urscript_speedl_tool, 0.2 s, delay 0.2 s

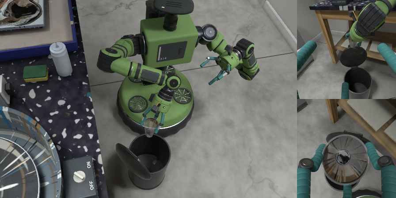R 69 1083 556, -37 73 -58, -91 -41 7, 69. L 318 925 724, -75 18 -63, -65 -36 67, 102. Camera 1825, 5 84 54, 100 -6 0

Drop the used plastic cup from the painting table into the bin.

speedl(in_tool([-0.134, -0.141, 0.131, -0.03, -0.02, -0.12]), a=5) # right
rq_move(87) # right
speedl(in_tool([0.000, 0.000, 0.000, 0.00, 0.00, 0.00]), a=5) # left
rq_move(0) # left
